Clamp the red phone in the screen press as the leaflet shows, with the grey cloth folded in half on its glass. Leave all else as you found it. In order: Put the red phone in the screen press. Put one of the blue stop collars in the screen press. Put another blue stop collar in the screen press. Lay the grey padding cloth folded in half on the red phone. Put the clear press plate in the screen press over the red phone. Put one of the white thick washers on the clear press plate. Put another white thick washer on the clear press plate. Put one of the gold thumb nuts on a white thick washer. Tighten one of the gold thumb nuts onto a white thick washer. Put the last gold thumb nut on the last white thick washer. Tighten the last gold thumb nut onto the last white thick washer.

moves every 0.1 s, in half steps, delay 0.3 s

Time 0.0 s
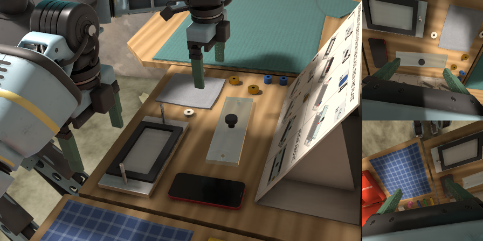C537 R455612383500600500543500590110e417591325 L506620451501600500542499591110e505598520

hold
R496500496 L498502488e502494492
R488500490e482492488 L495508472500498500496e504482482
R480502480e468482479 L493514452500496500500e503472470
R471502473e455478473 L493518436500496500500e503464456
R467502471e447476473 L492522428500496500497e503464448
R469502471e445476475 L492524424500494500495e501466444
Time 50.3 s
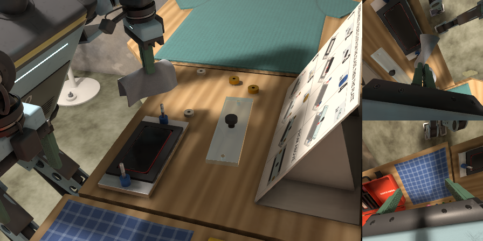C537 R431614361500600500543500590110e378584311 L469620458500600501449499586004e502578527

L473500465498468500500e499476458
L471502467500470500500
L469504467500468500500
L465508467500468500500
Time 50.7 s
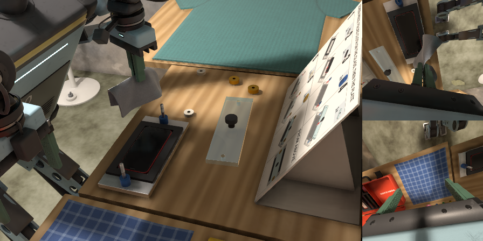C537 R431614361500600500543500590110e378584311 L464620450500600501430499572004e503575517

L461514467500468500500
L457518469498468500500
L457520471498470500500
L466530479500478500500
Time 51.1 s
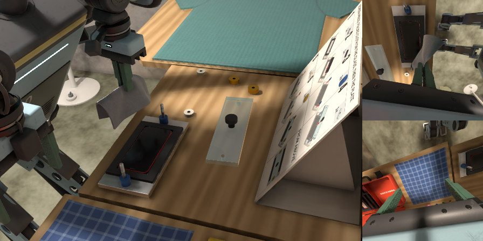C537 R431614361500600500543500590110e379584311 L457622443500600502416499554004e503570506

L478542485500484500500
L488554492e501520476
L492558498e506524486
L496550500e506526490
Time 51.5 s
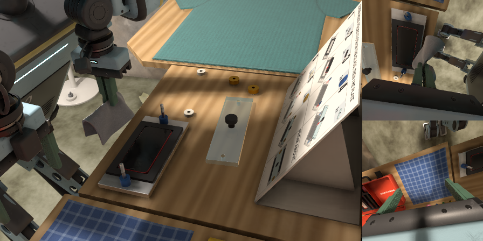C537 R431614361500600500543500590110e378584311 L448629437500600502407500536004e501570493

L498534500e504518494
L500516500
L500504500
hold
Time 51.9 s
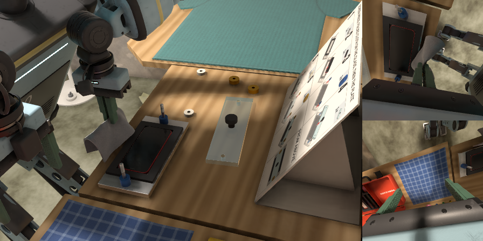C537 R431614361500600500543500590110e378584311 L447639436500600501406499535004e502574490

hold
hold
hold
L500500500500498500500
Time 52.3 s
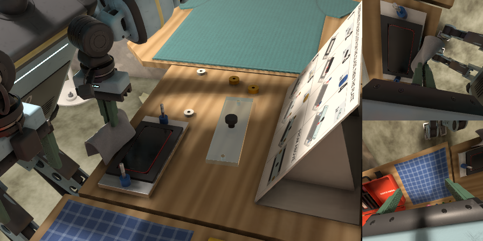C537 R431614361500600500543500590110e378584311 L447640436500600501406500535004e502575490

hold
L500500502502500506500
L500498502504500512500
L500498500506500518500
